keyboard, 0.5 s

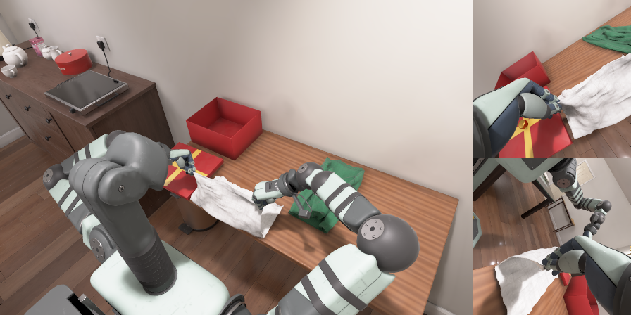R -7 726 570, -20 96 22, -97 -22 8, 0, tips 10 39 104, 18 40 105, 4 44 107, -10 38 103. L -237 722 732, 28 94 -18, -53 0 -84, 0, tips 13 -38 104, 18 -44 106, 4 -38 105, -10 -38 103. Base. Camera 863, -8 67 73, 99 11 0

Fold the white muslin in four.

R> d16 f17 w22 k1 q1 l1 L> d16 f15 w21 i1 q4 j1 thumb -1 1 1
